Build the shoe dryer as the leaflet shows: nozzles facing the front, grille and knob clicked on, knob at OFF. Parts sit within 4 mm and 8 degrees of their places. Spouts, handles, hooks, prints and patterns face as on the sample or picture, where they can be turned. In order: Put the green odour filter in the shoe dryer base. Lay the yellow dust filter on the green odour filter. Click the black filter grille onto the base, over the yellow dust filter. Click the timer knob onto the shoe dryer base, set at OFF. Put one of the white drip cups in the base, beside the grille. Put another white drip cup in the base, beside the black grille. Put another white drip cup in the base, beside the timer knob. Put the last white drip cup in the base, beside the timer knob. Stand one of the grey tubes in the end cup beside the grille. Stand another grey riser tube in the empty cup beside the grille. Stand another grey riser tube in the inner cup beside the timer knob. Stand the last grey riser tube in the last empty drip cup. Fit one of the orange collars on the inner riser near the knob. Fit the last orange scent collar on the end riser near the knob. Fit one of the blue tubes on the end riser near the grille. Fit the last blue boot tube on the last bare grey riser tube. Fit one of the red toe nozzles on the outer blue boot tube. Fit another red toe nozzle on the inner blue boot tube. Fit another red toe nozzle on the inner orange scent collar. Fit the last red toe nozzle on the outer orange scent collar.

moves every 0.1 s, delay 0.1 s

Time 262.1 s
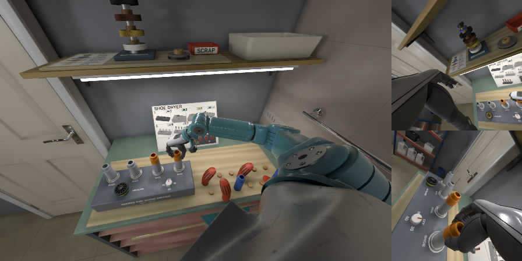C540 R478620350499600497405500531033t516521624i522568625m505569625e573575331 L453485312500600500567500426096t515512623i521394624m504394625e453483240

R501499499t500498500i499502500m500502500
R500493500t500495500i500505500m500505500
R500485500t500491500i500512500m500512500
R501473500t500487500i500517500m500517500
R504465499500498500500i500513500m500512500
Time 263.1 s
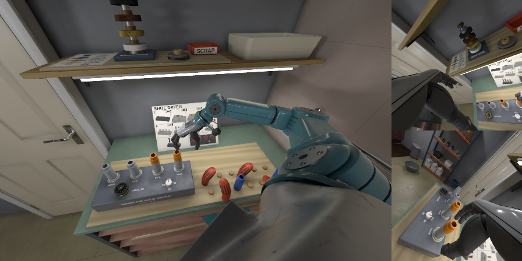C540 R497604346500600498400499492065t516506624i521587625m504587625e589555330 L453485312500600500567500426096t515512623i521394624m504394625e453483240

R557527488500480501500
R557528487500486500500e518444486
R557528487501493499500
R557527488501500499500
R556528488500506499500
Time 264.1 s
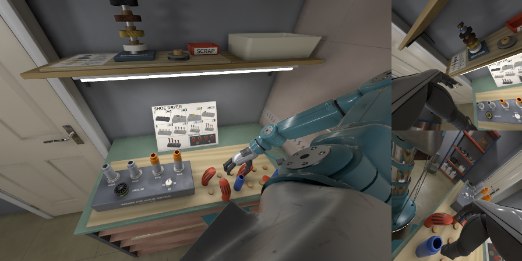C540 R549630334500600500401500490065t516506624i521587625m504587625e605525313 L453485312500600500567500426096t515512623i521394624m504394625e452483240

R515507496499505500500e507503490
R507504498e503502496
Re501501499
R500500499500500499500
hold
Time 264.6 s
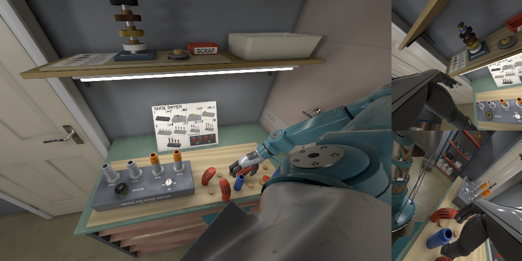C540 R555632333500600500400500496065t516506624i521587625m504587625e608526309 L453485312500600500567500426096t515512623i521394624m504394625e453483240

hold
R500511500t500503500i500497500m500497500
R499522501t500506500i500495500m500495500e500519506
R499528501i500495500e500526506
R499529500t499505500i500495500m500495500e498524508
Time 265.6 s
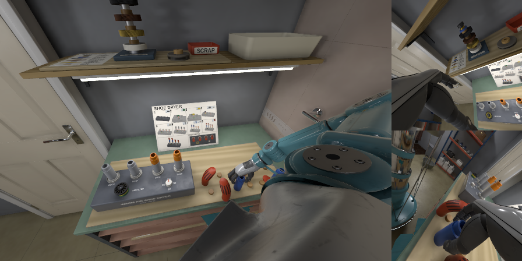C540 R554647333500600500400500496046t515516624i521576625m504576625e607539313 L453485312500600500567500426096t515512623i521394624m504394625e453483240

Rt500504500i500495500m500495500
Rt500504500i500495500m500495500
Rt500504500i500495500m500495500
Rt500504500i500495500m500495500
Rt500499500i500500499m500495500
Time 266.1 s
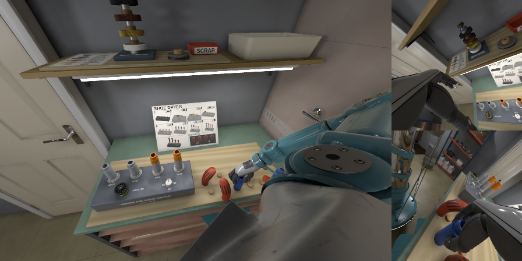C540 R554647333500600500400500496034t515520625i521569626m505569625e607539313 L453485312500600500567500426096t515512623i521394624m504394625e453483240

Rt500501500i500499500m500499500
Rt500507499i500496499m500499499
Rt501513498i500493499m500498499
Rt501511498
R500499500t501511498i499493499m500496499
R500491500
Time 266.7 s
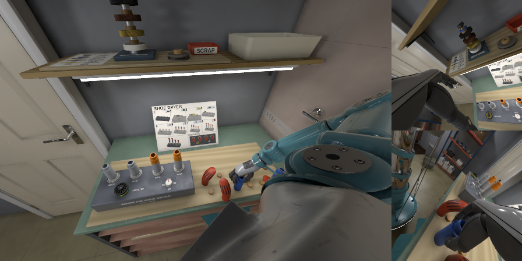C540 R554647333500600500400500496032t515522624i522568625m504568626e607539313 L453485312500600500567500426096t515512623i521394624m504394625e453483240

R500480500i499492498
R500467500500497500500
R499457500500494500500
R496447500500491500500t501512498i500492498
R490441500500488501500t501514497i500491498m500496498
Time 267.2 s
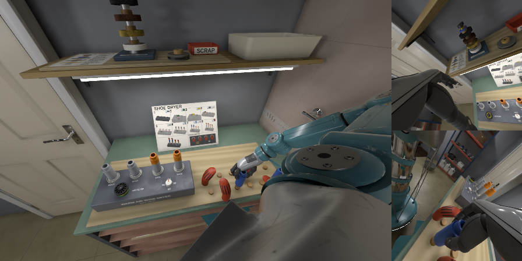C540 R554634333500600500400500492031t515521624i521568625m504567626e610530307 L453485312500600500567500426096t515512623i521394624m504394625e453483240

R475444500500488500500m500495498
R460453501499490500500
R446468502499492500500
R438480502500493501500
R435487501500495501500
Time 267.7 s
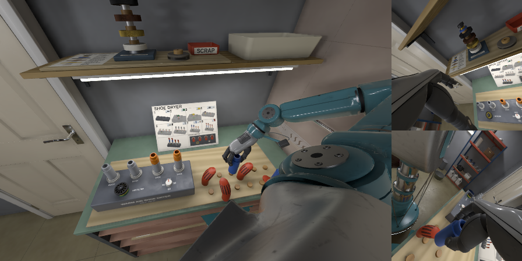C540 R535607333501600500404501472031t515522624i522568626m504567625e607525311 L453485312500600500567500426096t515512623i521394624m504394625e453483240

R434488501500497501500
R434488501500498501500
R434488502
R434488502500501501500
R434489501500503500500
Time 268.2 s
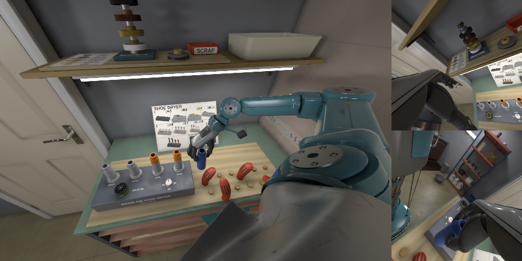C540 R503601334501600500406501467031t515522624i522568626m504567625e593544328 L453485312500600500567500426096t515512623i521394624m504394625e453483240

R435489501500504500500e439532526
R435488501500505501500e437521521
R434488501500507501500
R434489500500509501500
R435489500500511501500
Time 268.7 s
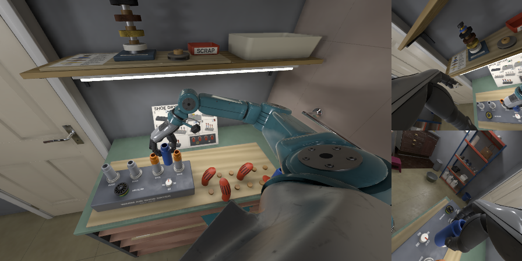C540 R467595335501600500403501475031t515522624i522568626m504567625e560561341 L453485312500600500567500426096t515512623i521394624m504394625e453483240

R435489501500512500500
R435489501501513500500
R435490501501515501500
R435490501501516501500
R436490501500516501500
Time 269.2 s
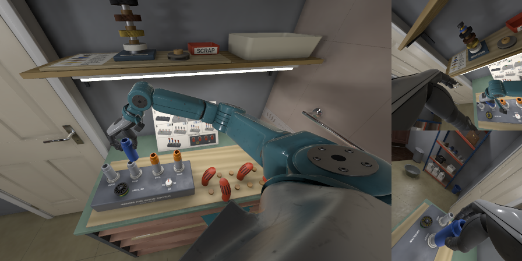C540 R432589336501600500400501498031t515522624i522568626m504567625e525560341 L453485312500600500567500426096t515512623i521394624m504394625e453483240

R441494501500515501500
R448501501501514501500
R460509502501512501500
R473516502501509501500
R486518502501506501500
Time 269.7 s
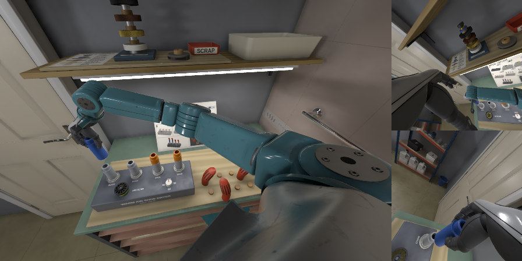C540 R402588336501600499404501526031t515522624i522568626m504567625e495553326 L453485312500600500567500426096t515512623i521394624m504394625e453483240

R494516501500504501500
R499509501
R500503500
hold
hold
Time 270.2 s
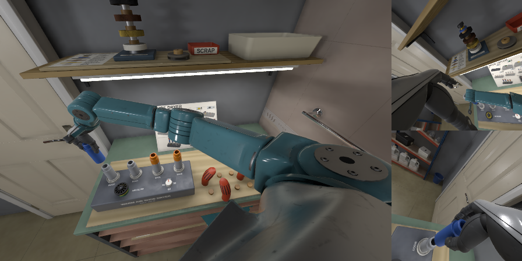C540 R399593336500600500405500531031t515522624i522568626m504567625e493555324 L453485312500600500567500426096t515512623i521394624m504394625e453483240

R500508501t500521494i499485495m501493498
R500516501499500501500t502529491i499480493m501491497
R501519500t502530491
R501518500499500501500t503530490i498479493m500489496e504507501
R500515500
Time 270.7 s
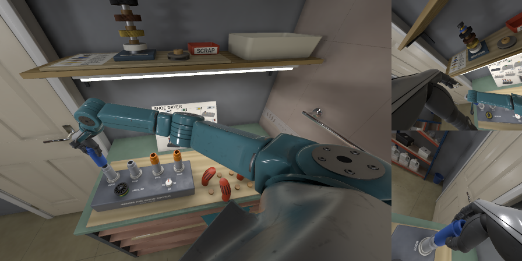C540 R399601336499600498405499531029t514523624i522567625m505567625e495559324 L453485312500600500567500426096t515512623i521394624m504394625e453483240

R500510500
R500508500
R500507500
R500507500
R500508500
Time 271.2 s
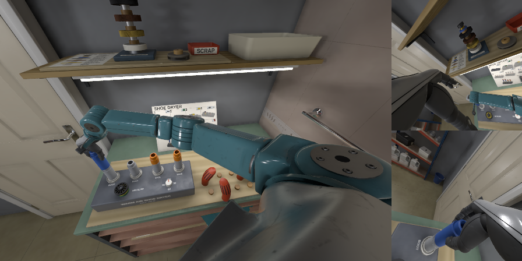C540 R399605336499600498405499531029t514523624i520567625m504567625e495561324 L453485312500600500567500426096t515512623i521394624m504394625e453483240

R501510500
R500512500
R500514501
R501516501
R501517501
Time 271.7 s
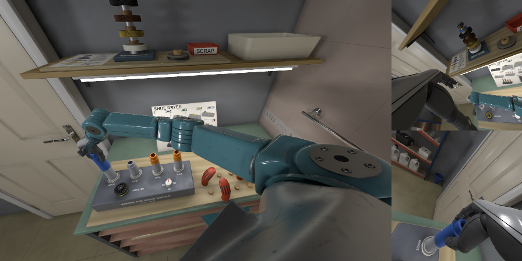C540 R398608337498600498405498531029t514522624i520567625m504567625e494562323 L453485312500600500567500426096t515512623i521394624m504394625e452483240

R501518501
R501516500
R501515500
hold
Ri500481494
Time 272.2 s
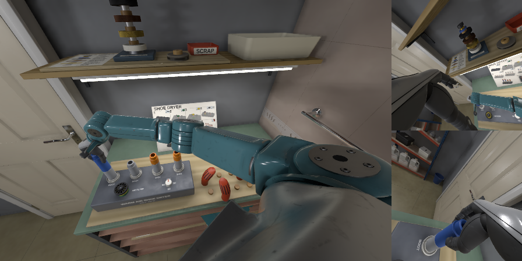C540 R398609337497600499405498531029t514522624i520566625m504566624e494563323 L453485312500600500567500426096t515512623i521394624m504394625e452483240

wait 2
R501507500t502516497i499490498m500495499
R501500500t500499500i499500500m500499500
R501499500i499501500m500501500
Rt500499500i500501500m500501500
Rt500499500i500502500m500502500
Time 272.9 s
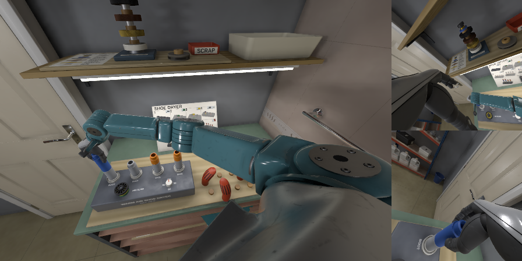C540 R399609336499600498405499531033t514520624i521568626m503567625e495562323 L453485312500600500567500426096t515512623i521394624m504394625e453483240

Rt500498500i500502500m500503500
Rt500493500i500510500m500511500
Rt501489500i500517499m501517499
Rt501488500i500516499m501516500
Rt501492500i500509500
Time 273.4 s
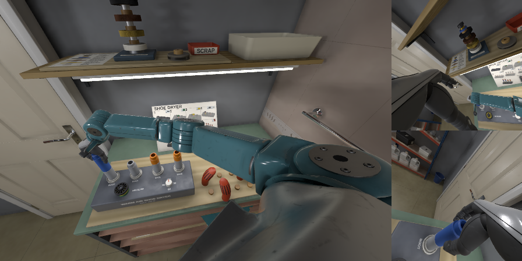C540 R399609336499600498405499531054t515512624i521581625m504581625e495563323 L453485312500600500567500426096t515512623i521394624m504394625e453483240

hold
Rt500499500m500501500
Re499504497
Re498511493
R499500500e497515489
